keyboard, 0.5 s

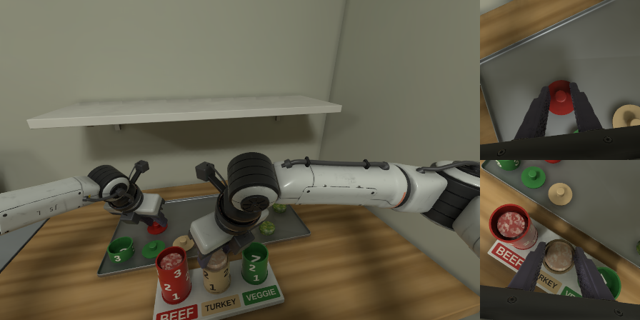R -55 367 321, -27 90 35, 78 0 62, 48. L -258 437 502, 5 85 53, 100 0 -10, 34. Base. Camera 466, 0 41 91, 100 0 0

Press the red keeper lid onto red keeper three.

R> d1 r5 w1 z15 L> d1 r6 s2 x19
